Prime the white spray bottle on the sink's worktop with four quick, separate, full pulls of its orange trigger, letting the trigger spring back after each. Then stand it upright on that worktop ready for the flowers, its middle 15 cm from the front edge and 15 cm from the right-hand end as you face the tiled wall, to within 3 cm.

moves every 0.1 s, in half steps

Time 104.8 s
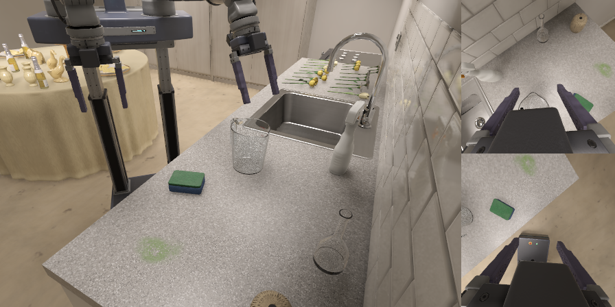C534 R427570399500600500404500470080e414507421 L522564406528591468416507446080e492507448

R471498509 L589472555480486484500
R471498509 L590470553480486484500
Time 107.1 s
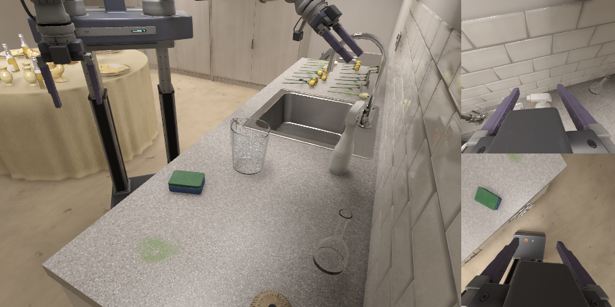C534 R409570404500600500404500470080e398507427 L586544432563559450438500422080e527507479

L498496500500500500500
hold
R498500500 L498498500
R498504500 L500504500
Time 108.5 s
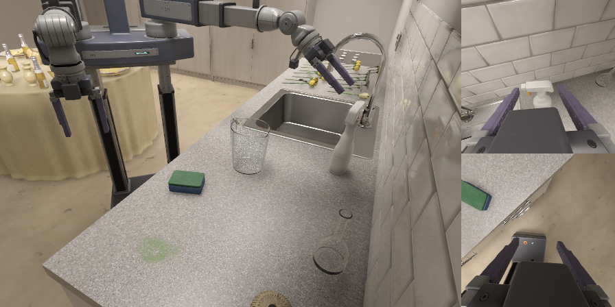C534 R409591404500600500404500470080e398527427 L586566432562560450437500422080e527527479

R500558500e500546500 L498550500e502546500
R498556500e500546500 L498548500e500546500
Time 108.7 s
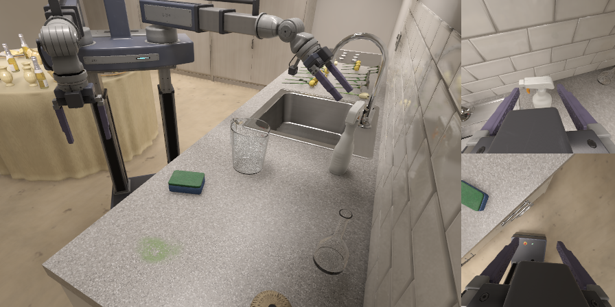C534 R409596404500600500404500470080e398532427 L586571432562560450437500422080e527532479

R498556500e500546500 L498548500e500546500
R498556500e500546500 L498548500e502546500
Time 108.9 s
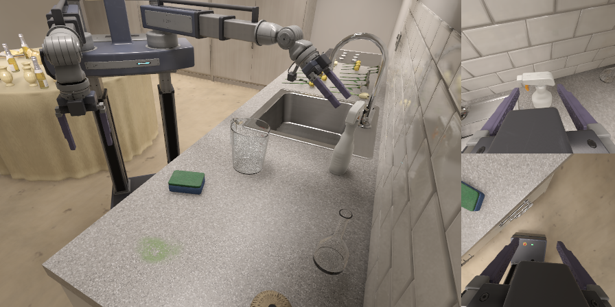C534 R409601404500600500404500470080e398537427 L586576432562560450437500422080e527537479

R498556500e500544500 L500548500e502544500
R498556500e500544500 L500548500e502544500
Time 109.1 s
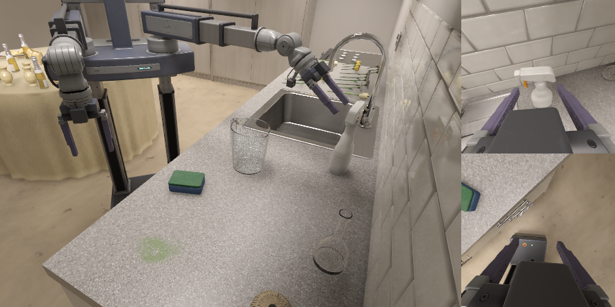C534 R409606404500600500404500470080e398542427 L586581432562560450437500422080e527542479

R500556500e500546500 L499548502e500546500
R500556500e500546500 L498548500e500546500
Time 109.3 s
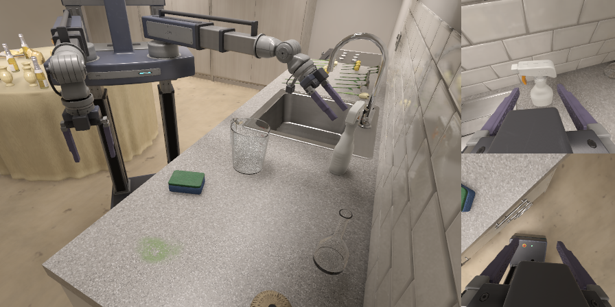C534 R409611404500600500404500470080e398547427 L586586432563560450438500422080e527547479

R498556500e500546500 L498548500e500546500
R498550500e500546502 L498542500e498546500
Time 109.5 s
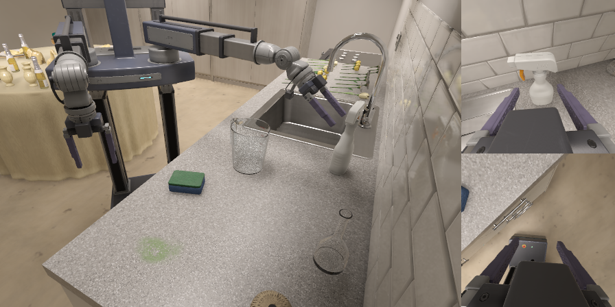C534 R409616404500600500404500470080e398552427 L586591432563560450438500422080e527552479

R498540500e500542500 L498532500e497542503
R498524500e500526500 L498520500e499526502
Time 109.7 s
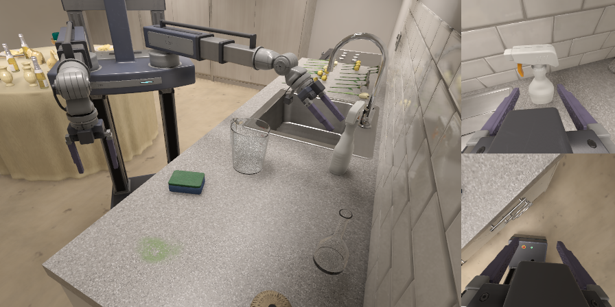C534 R409620404500600500404500470080e398557427 L586595432563559450438500422080e527557479

R498508500
hold
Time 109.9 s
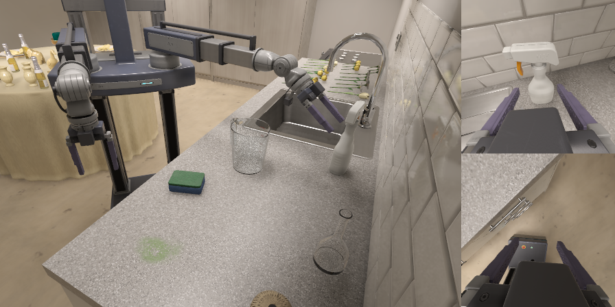C534 R409621404500600500404500470080e398558427 L586595432563559450437500422080e527558479

hold
hold
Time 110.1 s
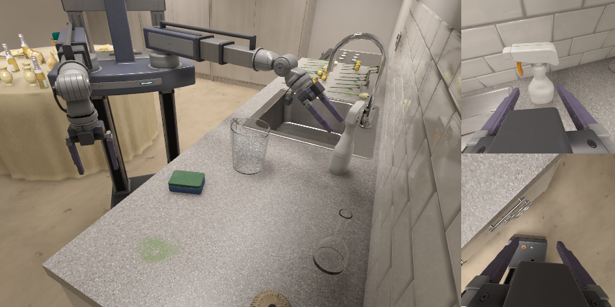C534 R409621404500600500404500470080e398558427 L586595432563559450437500422080e527558479

L518496496498498499494
L537494489
